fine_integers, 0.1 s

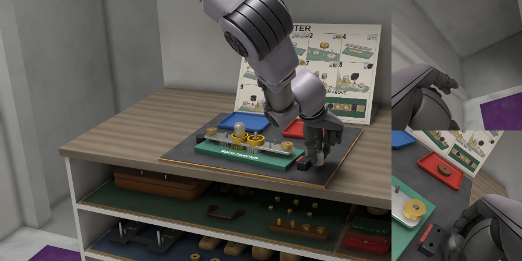R 253 -591 48, 0 0 -100, 87 -49 0, 19, tips 15 31 123, 22 64 125, 5 65 124, -12 42 56, -28 40 51. L 592 425 230, 0 0 -100, -100 0 0, 96, tips 15 12 123, 26 -105 124, 5 -106 125, -16 -106 122, -40 -102 103. Base. Camera -985 -478 599, 92 13 -36, 11 -99 -7
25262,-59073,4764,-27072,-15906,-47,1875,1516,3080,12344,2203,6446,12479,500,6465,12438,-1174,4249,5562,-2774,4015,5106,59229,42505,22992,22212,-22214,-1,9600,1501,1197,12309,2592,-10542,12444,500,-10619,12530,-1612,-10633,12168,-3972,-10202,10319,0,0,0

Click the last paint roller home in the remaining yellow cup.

26211,-57441,7664,-27064,-15909,-54,412,1795,5776,11247,2110,5125,12084,500,5187,11868,-1154,4181,5614,-2754,4030,5093,59229,42473,22985,22213,-22212,-9,9600,1500,1196,12309,2592,-10541,12444,500,-10618,12530,-1612,-10633,12168,-3972,-10202,10319,1,-13,-2
